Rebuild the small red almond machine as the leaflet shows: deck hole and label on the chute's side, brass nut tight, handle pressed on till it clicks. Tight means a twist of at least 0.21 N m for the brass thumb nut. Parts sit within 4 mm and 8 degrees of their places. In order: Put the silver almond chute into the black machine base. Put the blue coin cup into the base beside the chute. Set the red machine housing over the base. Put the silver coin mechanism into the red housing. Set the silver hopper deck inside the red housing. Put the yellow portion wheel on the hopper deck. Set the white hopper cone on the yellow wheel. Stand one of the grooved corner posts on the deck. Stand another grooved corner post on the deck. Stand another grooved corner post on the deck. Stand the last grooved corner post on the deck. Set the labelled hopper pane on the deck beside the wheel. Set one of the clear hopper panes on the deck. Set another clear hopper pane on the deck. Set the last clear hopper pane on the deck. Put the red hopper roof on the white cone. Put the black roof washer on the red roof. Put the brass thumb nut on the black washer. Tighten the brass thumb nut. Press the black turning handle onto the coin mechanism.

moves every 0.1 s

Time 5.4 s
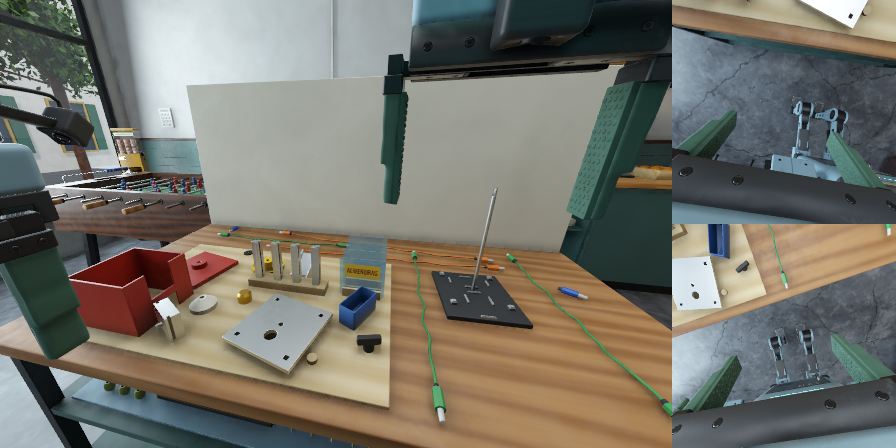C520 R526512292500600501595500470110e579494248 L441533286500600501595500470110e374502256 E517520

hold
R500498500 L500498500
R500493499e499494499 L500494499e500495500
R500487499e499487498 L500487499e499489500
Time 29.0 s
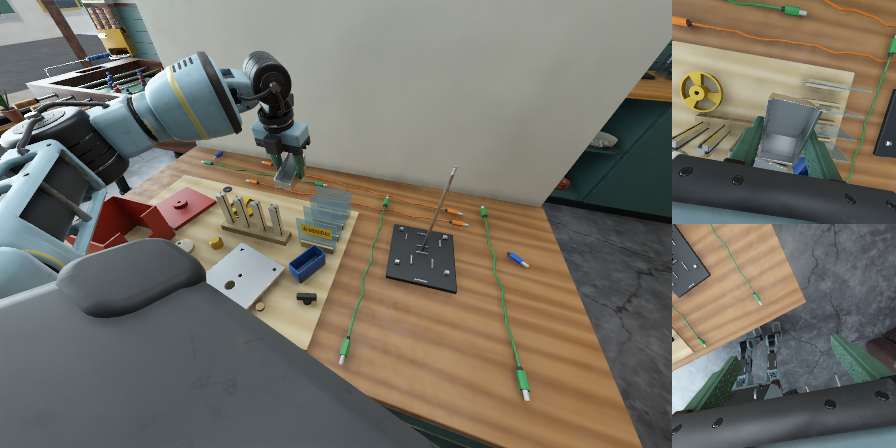C545 R600531255501600501584500446110e626512191 L473584379506599513593500464046e408544331 E532545

L551505468
L550510467500498499500e531501511
L550512467e534501510
L549513468500498500500e537503509
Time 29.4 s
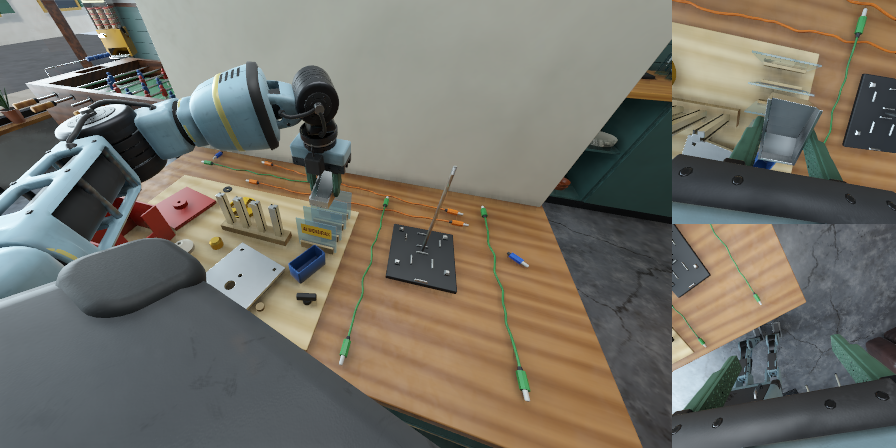C545 R600531255501600501584500446110e626512191 L498588363505599514594500467046e422545336 E532545

L549516468e540506508
L549519469500498500500e541508506
L548520469500498499500
L547522469
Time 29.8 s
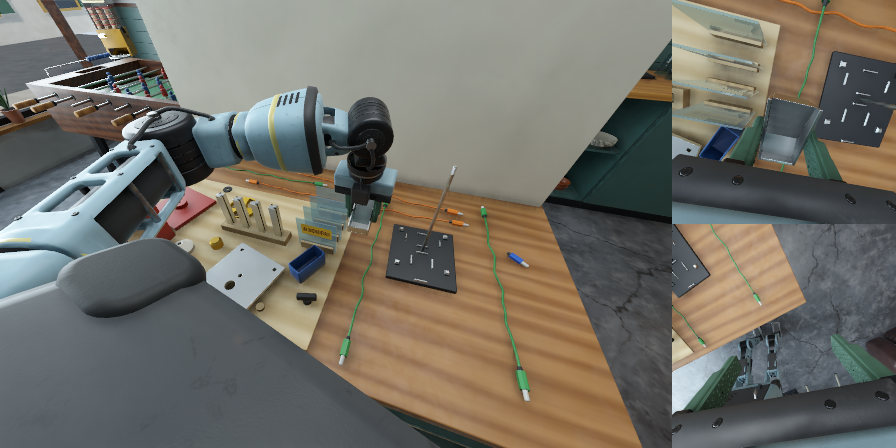C545 R600531255501600501584500446110e626512191 L516595352504599514595500470046e440548338 E532545

L546524470500499499500
L546526470500498500500
L545527471500498500500
L545529476
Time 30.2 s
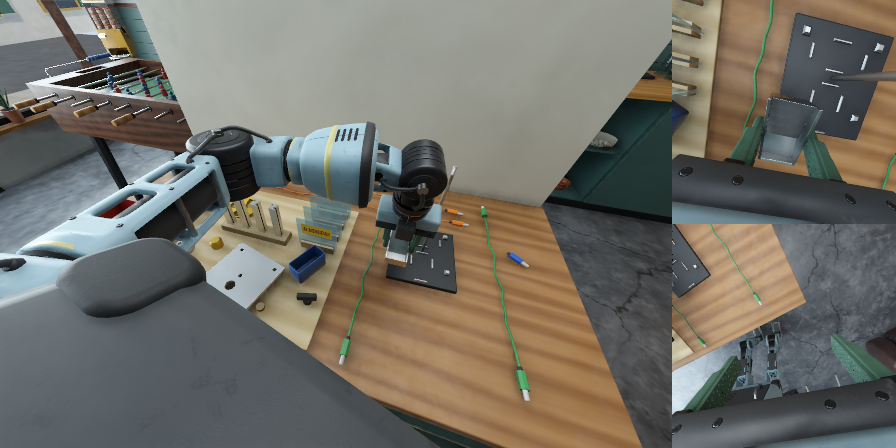C545 R600531255501600501584500446110e626512191 L539607338504599513596500472046e460554336 E532545

L544531485500499499500
L535526504
L524519521
L511510520
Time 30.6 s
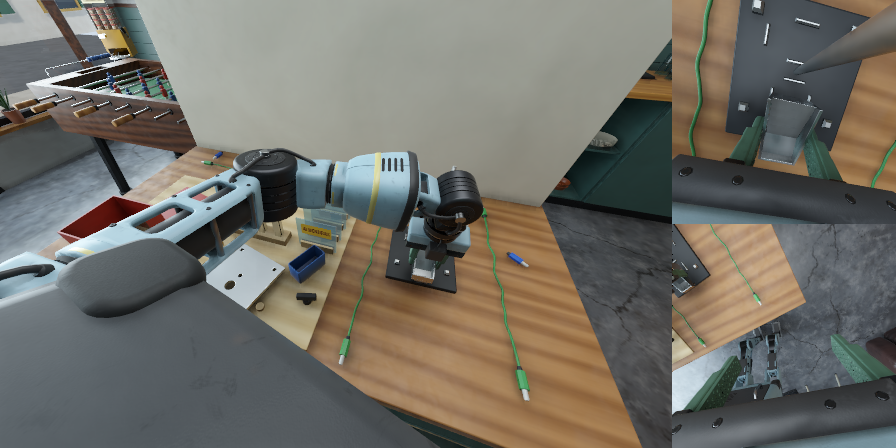C545 R600531255501600501584500446110e626512191 L554618338504599513596500473046e475559331 E532545

hold
hold
hold
L500499501500499500500
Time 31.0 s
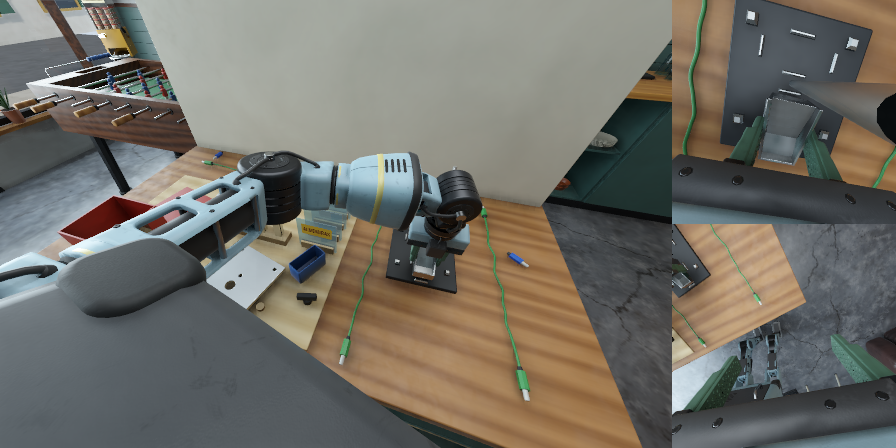C545 R600531255501600501584500446110e626512191 L555619340505599514596499473046e476560330 E532545

hold
L500501501
L500505501
L500508501500499500500
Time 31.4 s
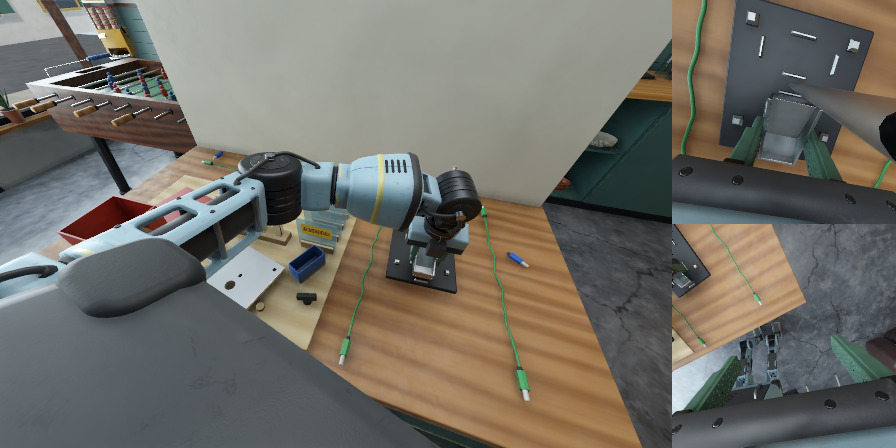C545 R600531255501600501584500446110e626512191 L555620340504599513597499474046e476560330 E532545

L500509501
L500506500
L500503501501500500500
hold
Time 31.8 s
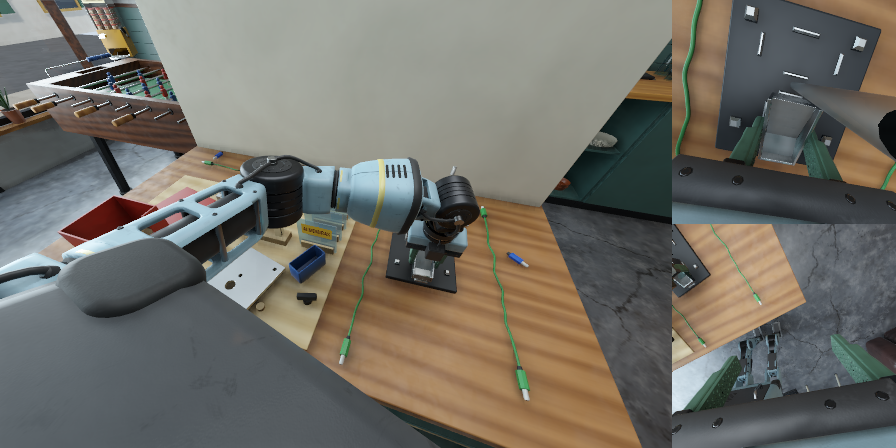C545 R600531255501600501584500446110e627512191 L555622341504599514597500475046e476561330 E532545

hold
L500503501500500500516
hold
hold
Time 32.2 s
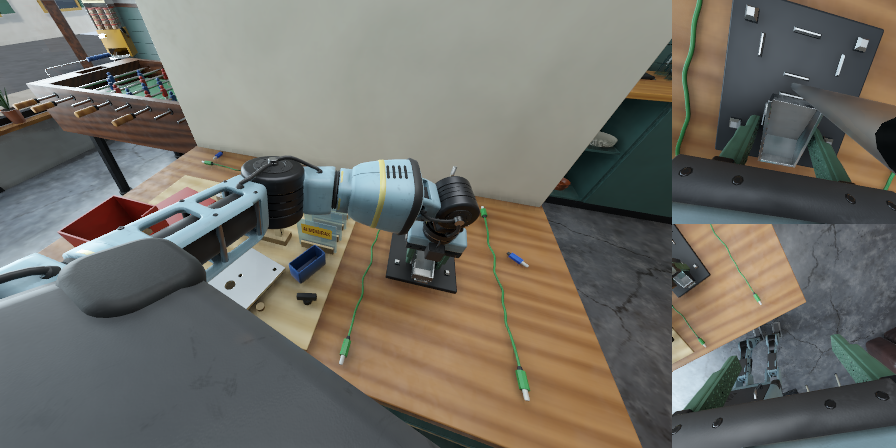C545 R600531255501600501584500446110e626512191 L555623341503599513597500475062e476561330 E532545

hold
L500494500
L500485500
L500478500
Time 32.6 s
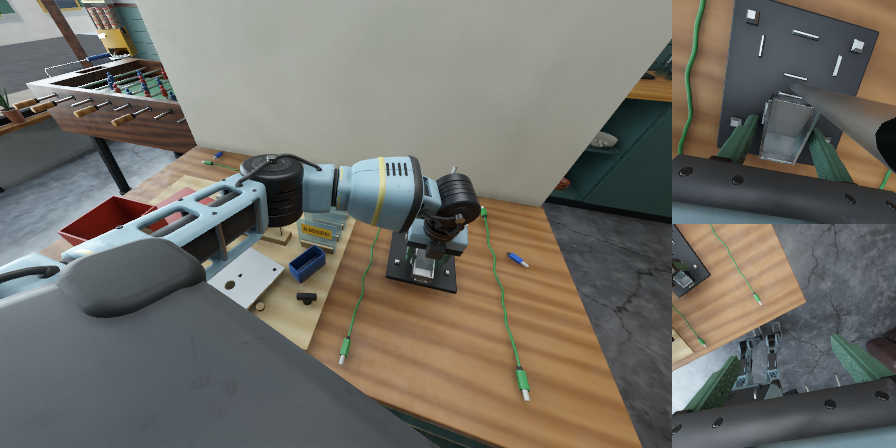C545 R600531255501600501584500446110e626512191 L555621341504599514597500475062e476560330 E532545

L500475500
L495474499500497500500
L485473495499490500500
L472478491497481500500
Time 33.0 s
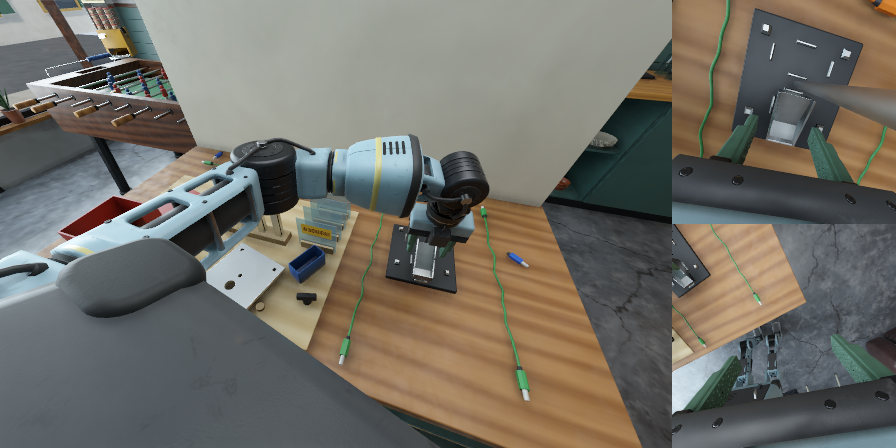C545 R600531255501600501584500446110e626512191 L552609340503599513598499481062e473555332 E532545

L458490487496472500500
L451499484495467500500
L450502483495465500500
L452502483495464500500
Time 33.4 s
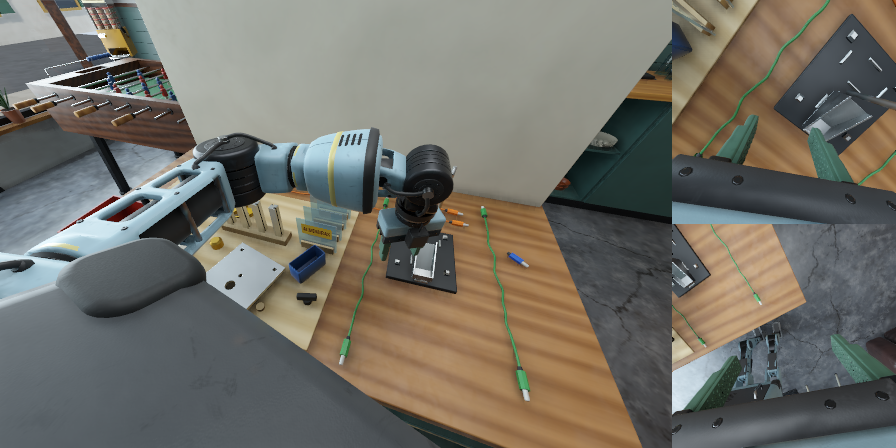C545 R600531255501600501584500446110e627512191 L533607333499600508597499526062e457556336 E532545

L455502484495464499500
L457502486495464498500
L460502487496464497500
L463502489496465497500e458502497
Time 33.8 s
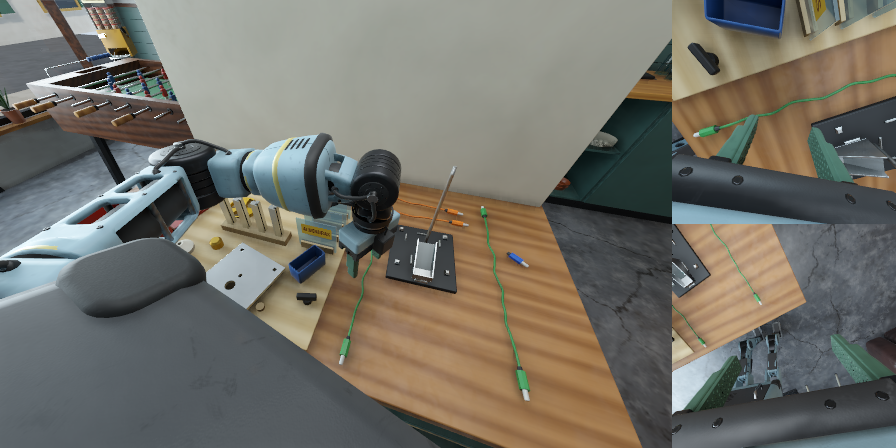C545 R600531255501600501584500446110e626512191 L515607327501600501570498572062e438559337 E532545

L466501491497465497500
L469501494497465497500
L471502497498465496500
L473502500498465495500
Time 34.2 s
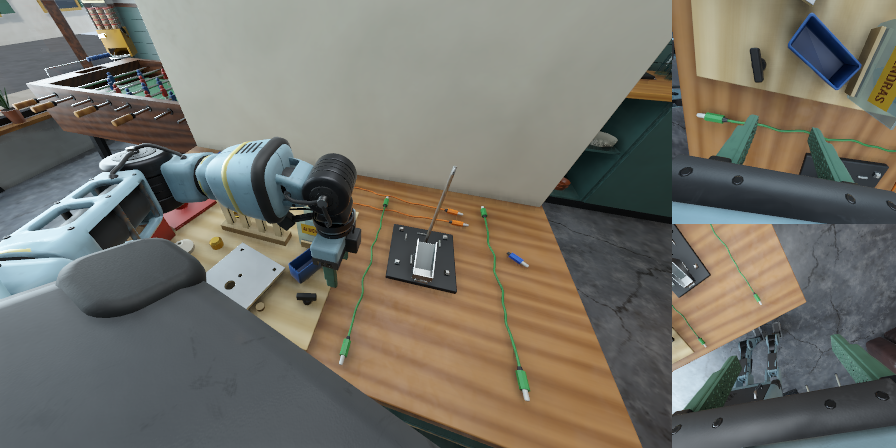C545 R600531255501600501584500446110e626512191 L501608324507600500525499597062e421560334 E532545

L475501503499465495500
L477501508500464496500
L477501511501464496500
L477501514501465496500e469493486
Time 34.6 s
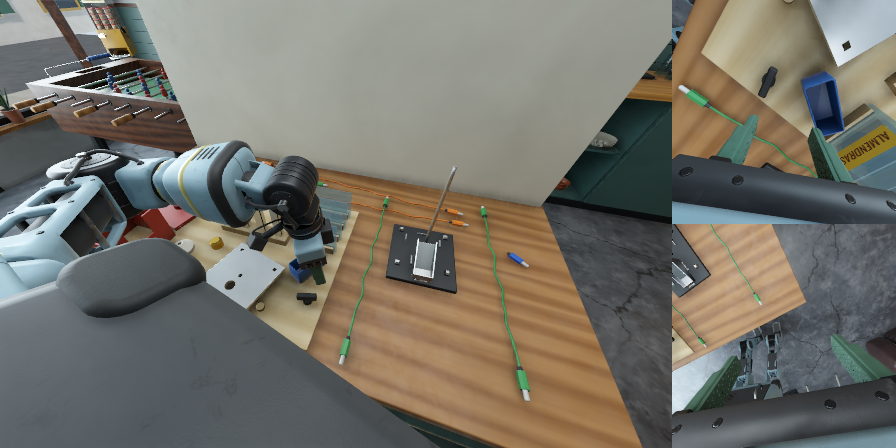C545 R600531255501600501584500446110e626512191 L492608326513599504479499598062e407559329 E532545

L476501514502465496500e471491486
L477504514502468496500
L480510511502474497500
L486510507502482498500
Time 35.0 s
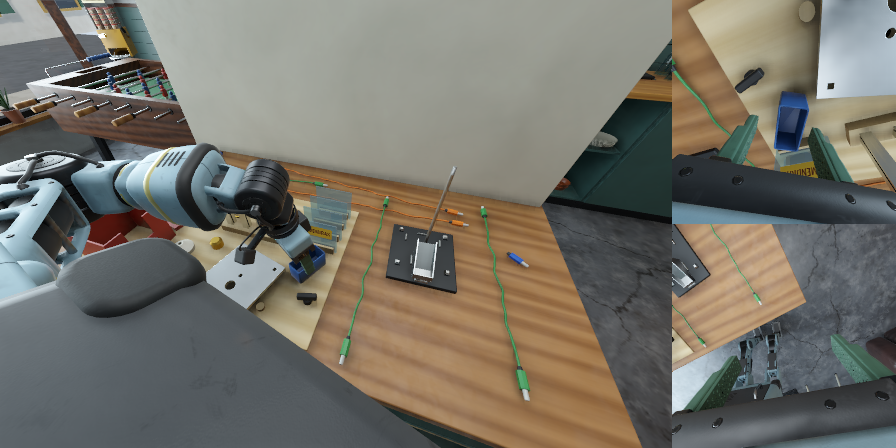C545 R600531255501600501584500446110e627512191 L481610333515598514432500574062e396557323 E532545

R500500500 L494506503
L499501501500498500500
hold
hold
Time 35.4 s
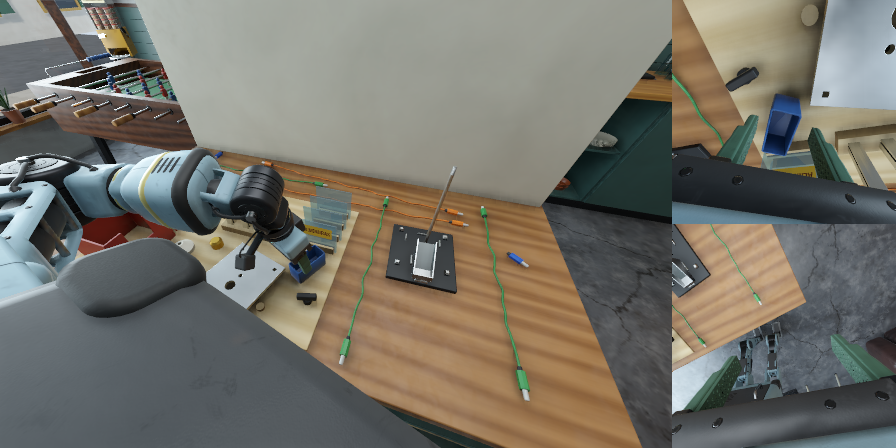C545 R600531255501600501584500446110e626512191 L479612333514598516427500568062e395557322 E532545

hold
L500510500500501500500
L500519500
L499523499500502500500
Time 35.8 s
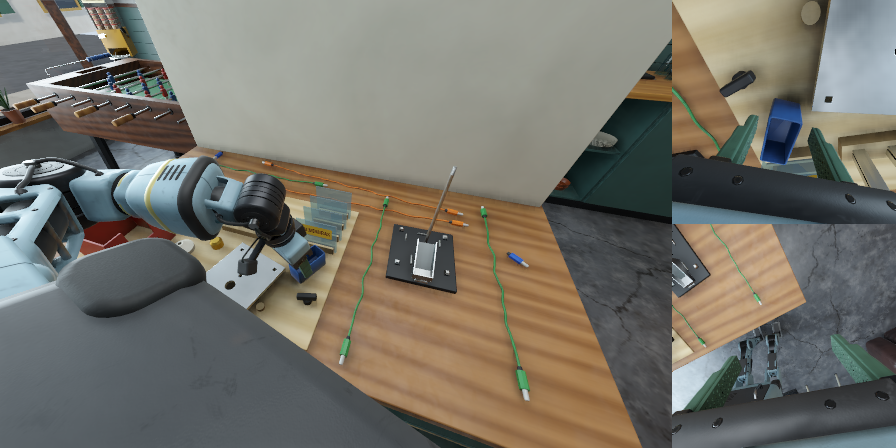C545 R600531255501600501584500446110e626512191 L479617334515598516428500569062e395558322 E532545

L499521499
L499513500
hold
hold
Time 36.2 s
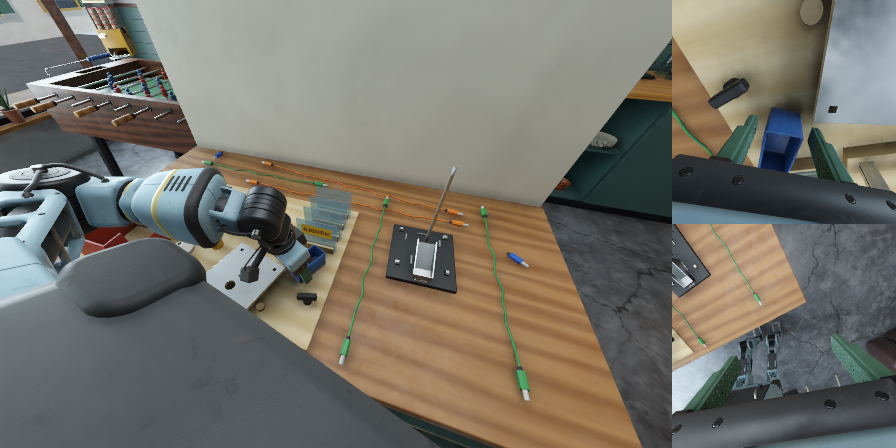C545 R600531255501600501584500446110e626512191 L479622334515598516428500570062e395560321 E532545

L500500500500500500460
L500500500500500500460
L500500500500500500460
L500500500500500500460
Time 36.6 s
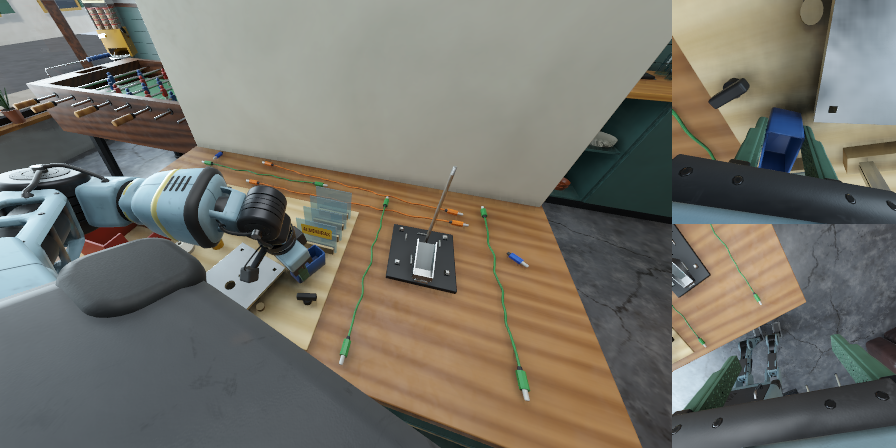C545 R600531255501600501584500446110e626512191 L479622334515598516428500570039e395560321 E532545

hold
hold
L500494500
L500486500
L501469500
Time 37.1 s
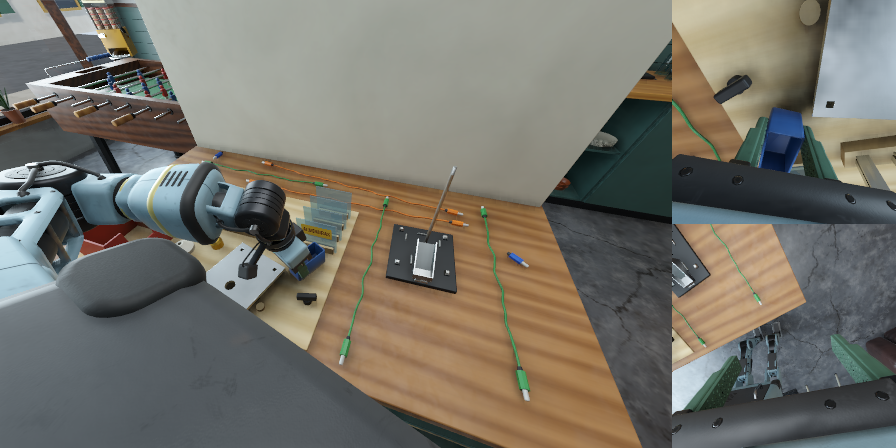C545 R600531255501600501584500446110e626512191 L479617333515598516428500570039e394559321 E532545

L502453501
L503442502500502500500e503480505
L506438503501503500500
L512437506503504499500
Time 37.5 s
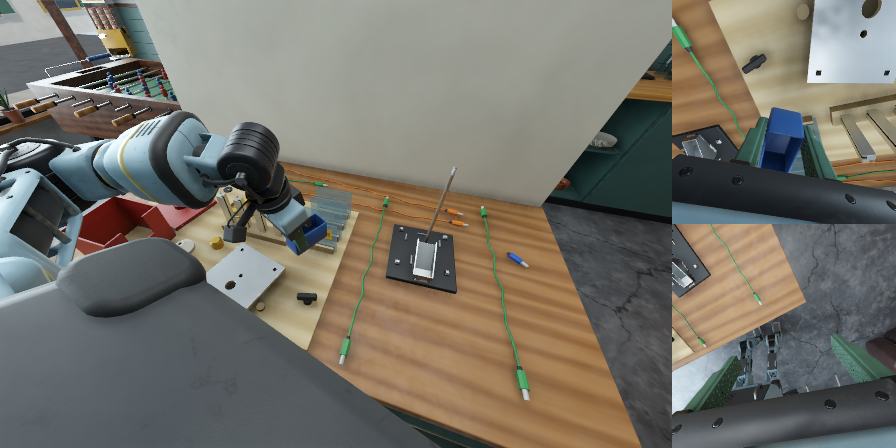C545 R600531255501600501584500446110e627512191 L481592334516597517431499572039e396552323 E532545

L518442510505507498500
L531451517508512497500
L543461523510516496500
L551470527511519496500e541492519
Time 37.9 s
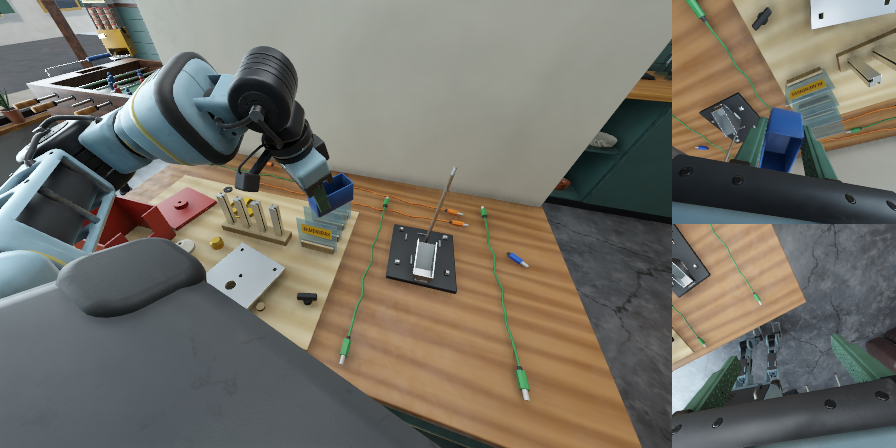C545 R600531255501600501584500446110e627512191 L496573342524594524445493584039e408548331 E532545

L554475528510520496500e541492516
L555479528508520498500e543494514
L555482528506521499500
L556486527504521502500
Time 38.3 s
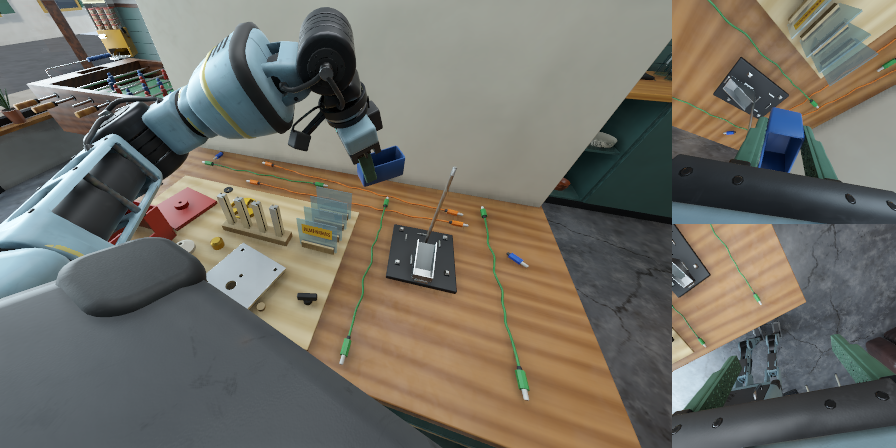C545 R600532255501600501584500446110e627512191 L519564354533591524473485595039e427545337 E532545

R500500500500499501500 L554489527501521504500
L549492524498519505500
R500500500500500500500 L542495520497517505500
L538499518496515505500
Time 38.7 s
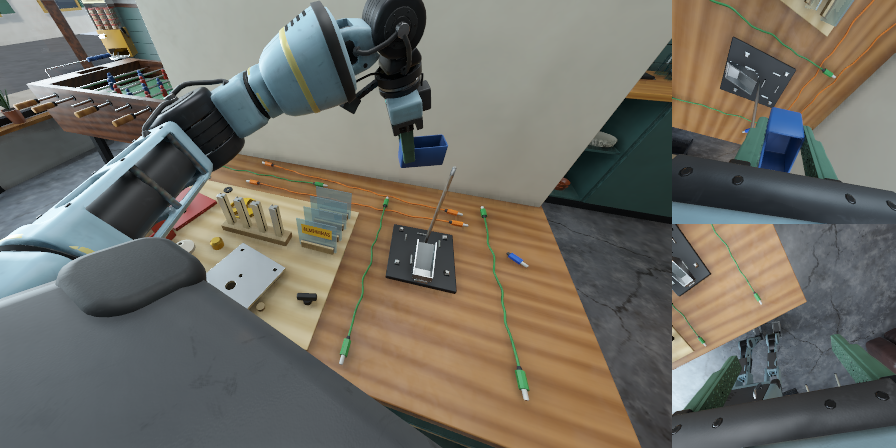C545 R600532255501600501585500447110e627512191 L539560363531594512501487599039e451540338 E532545

L533506515496513505500
L529513513495512506500
L526519511495511506500
L520536505496509504500
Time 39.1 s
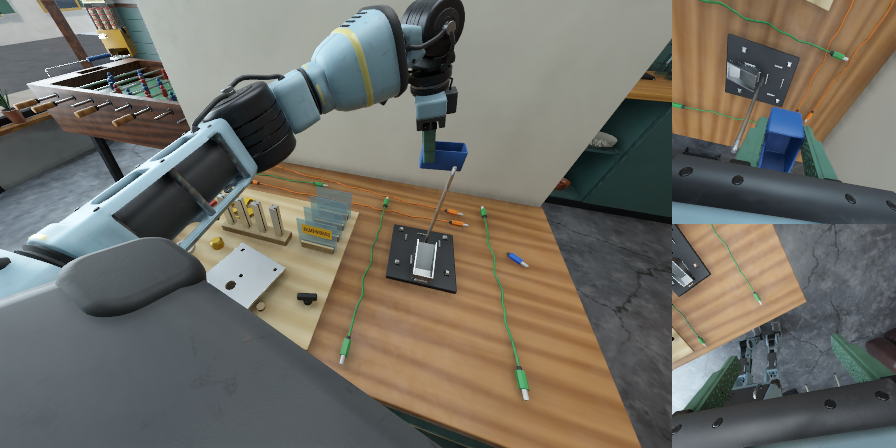C545 R600532255501600501585500447110e626512191 L551566368524597499520496598039e472537333 E532545

L513554500498506503500
L506565497498504502500
L503565495498502501500
L501565493499501501500
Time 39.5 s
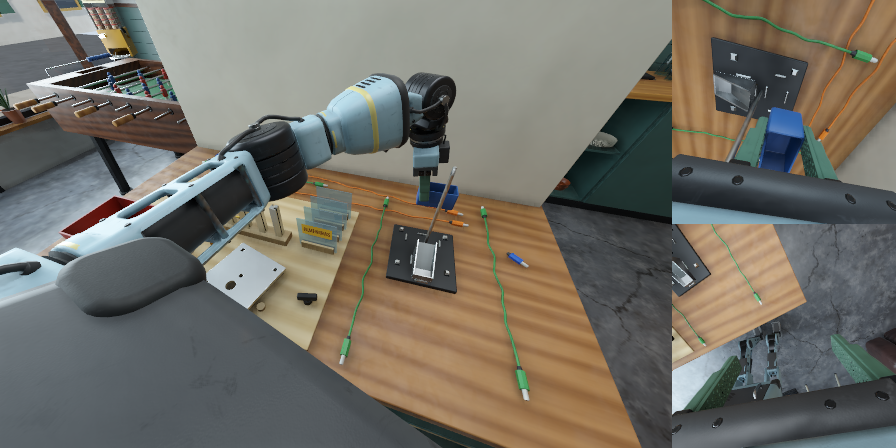C545 R600532255501600501585500447110e627512191 L554593367521598495525500597039e477549331 E532545

L500563492
L499558492500501500500
L498551492
L499530495
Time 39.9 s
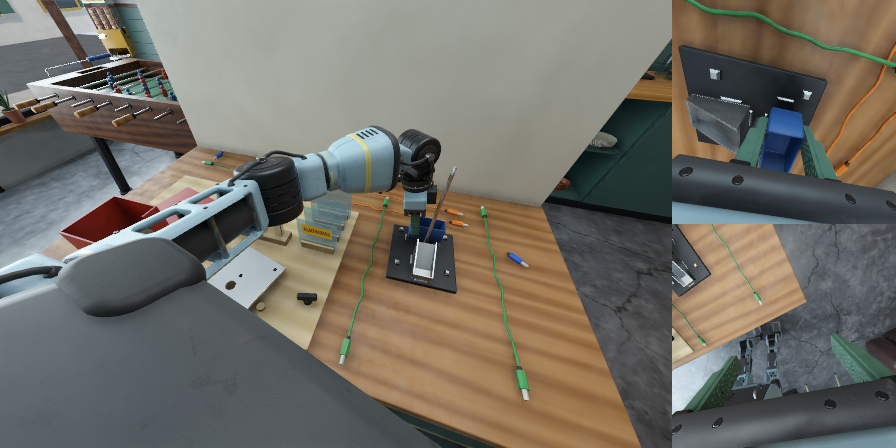C545 R600532255501600501585500447110e627512191 L554617363520598495526500597039e475561331 E532545

L499510498
L500500500
hold
hold
